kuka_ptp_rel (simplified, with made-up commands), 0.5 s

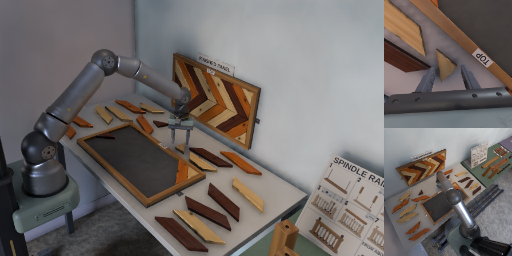R joints -10 46 -28 84 24 56 113, 631 -84 39, 0 0 -100, -68 73 0, 53. Torso joints 451. Base. Camera -322 -1102 888, 62 62 -49, 73 -68 6

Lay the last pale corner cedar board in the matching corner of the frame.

PTP_REL {A1 0.30, A2 2.18, A3 0.91, A4 0.30, A5 0.92, A6 -2.45, A7 -0.32}
